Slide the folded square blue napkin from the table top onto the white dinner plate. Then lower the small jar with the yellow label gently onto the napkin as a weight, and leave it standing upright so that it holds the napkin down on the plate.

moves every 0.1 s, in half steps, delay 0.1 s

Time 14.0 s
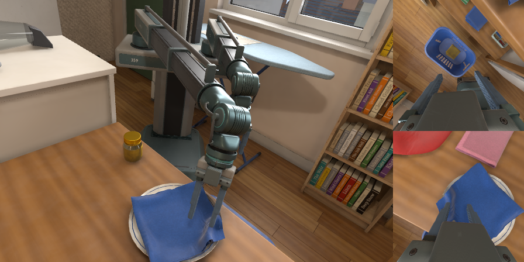C534 R523625341486592464406500535041e523567387 L549630414500600500400500494080e547567440

hold
hold
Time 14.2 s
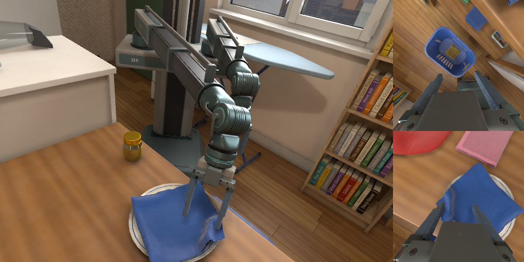C534 R523625341486592464406500535077e523567387 L549630414500600500400500494080e547567440

hold
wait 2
R499490503 L499492503
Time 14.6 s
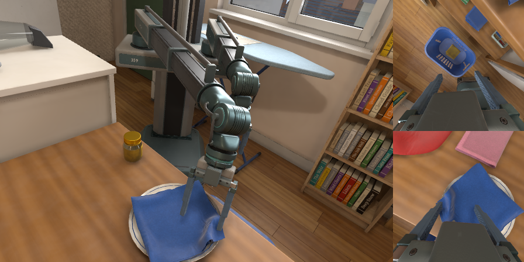C534 R523625341486592464406500535080e523567387 L549630414500600500400500494080e547567440

R499478503e500482500 L499478503e499482496
R499460503e500466500 L499460503e499466496
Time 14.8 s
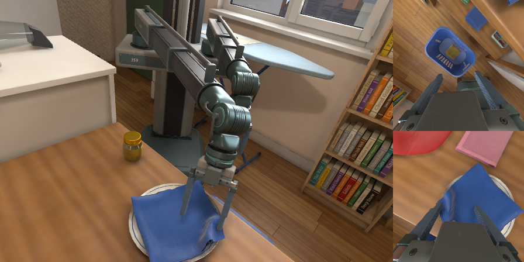C534 R523624341486592464406500535080e523566387 L549629415500600500400500494080e547566440

R501446502e501456502 L500446500e499456496
R501440502e501452504 L500442500e499452496
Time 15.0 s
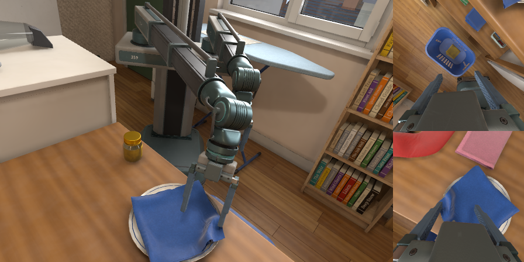C534 R523622341486592464406500535080e523563387 L549626415500600500400500494080e547563440

R501442502e501454502 L501444502e499454496
R498452501e497456497 L499452503e499456498
